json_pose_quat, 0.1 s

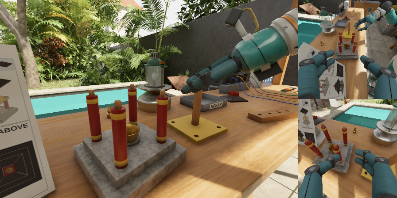R 452 -183 1032, 60 58 -56, 70 -71 2, 36, tips 0 -27 145, 12 26 146, -12 26 146. L 378 174 1139, 36 -77 -53, -91 -42 0, 63, tips 0 41 145, 12 -40 147, -12 -39 146. Base. Head -14 16. Camera 199 -23 1084, 93 -23 -28, -24 -97 0
{"right": {"position": [0.452, -0.183, 1.032], "rotation": [0.171, -0.814, -0.340, -0.439], "gripper": 0.036, "thumb": [0.000, -0.027, 0.145], "index": [0.012, 0.026, 0.146], "middle": [-0.012, 0.026, 0.146]}, "left": {"position": [0.378, 0.174, 1.139], "rotation": [0.259, 0.737, -0.469, 0.412], "gripper": 0.063, "thumb": [0.000, 0.041, 0.145], "index": [0.012, -0.040, 0.147], "middle": [-0.012, -0.039, 0.146]}, "base": [0.000, 0.000, 0.000], "head": [-0.245, 0.280]}

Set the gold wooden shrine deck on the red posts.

{"right": {"position": [0.473, -0.224, 1.041], "rotation": [0.138, -0.843, -0.275, -0.442], "thumb": [0.000, -0.026, 0.145], "middle": [-0.012, 0.025, 0.146]}, "left": {"position": [0.378, 0.174, 1.140]}, "head": [-0.244, 0.279]}
